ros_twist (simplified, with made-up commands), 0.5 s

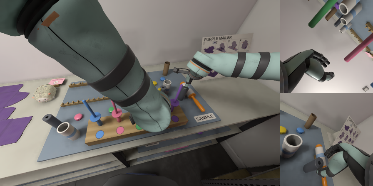R 576 -234 954, 0 0 -100, 86 -51 0, 44, tips 12 11 104, 18 68 105, 3 68 105. L 429 134 1114, 20 98 -2, -98 20 -4, 25, tips 12 -21 104, 18 -58 105, 3 -59 105. Base. Head 3 36. Camera 184 2 1304, 68 4 -73, 4 -100 -1

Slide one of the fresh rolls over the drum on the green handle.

right_twist: {linear: {x: 0.007, y: 0.001, z: -0.033}, angular: {x: 0.00, y: 0.00, z: 0.00}}
right_gripper: {position: 0.044}
right_thumb: {thumb_x: 0.000, thumb_y: 0.000, thumb_z: 0.000}
right_index: {index_x: 0.000, index_y: 0.000, index_z: 0.000}
right_middle: {middle_x: 0.000, middle_y: 0.000, middle_z: 0.000}
left_twist: {linear: {x: 0.000, y: 0.000, z: 0.000}, angular: {x: 0.00, y: 0.00, z: 0.00}}
left_gripper: {position: 0.025}
left_thumb: {thumb_x: 0.000, thumb_y: 0.000, thumb_z: 0.000}
left_index: {index_x: 0.000, index_y: 0.000, index_z: 0.000}
left_middle: {middle_x: 0.000, middle_y: 0.000, middle_z: 0.000}
cmd_vel: {linear: {x: 0.000, y: 0.000}, angular: {z: 0.000}}
head: {pan: 0.00, tilt: 0.00}
